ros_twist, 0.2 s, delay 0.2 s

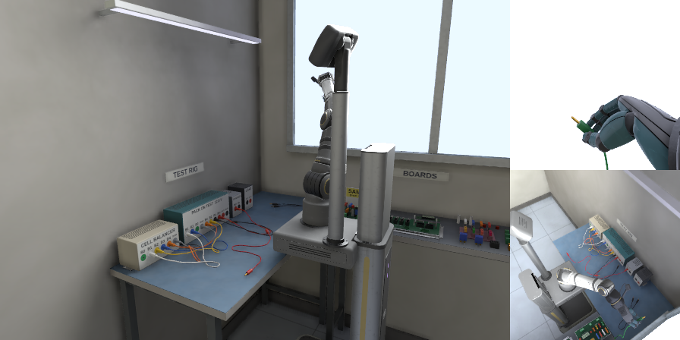R 219 -532 600, 52 -51 -69, -48 -84 26, 7, tips 13 29 104, 18 49 105, 4 48 105. Base. Camera -375 1213 625, 50 -84 -22, -86 -51 -2

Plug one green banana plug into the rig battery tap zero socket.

twist: {linear: {x: -0.001, y: 0.000, z: 0.002}, angular: {x: 0.01, y: 0.00, z: 0.00}}
gripper: {position: 0.000}
thumb: {thumb_x: 0.000, thumb_y: 0.000, thumb_z: 0.000}
index: {index_x: 0.000, index_y: 0.000, index_z: 0.000}
middle: {middle_x: 0.000, middle_y: 0.000, middle_z: 0.000}
cmd_vel: {linear: {x: 0.002, y: 0.138}, angular: {z: 0.00}}
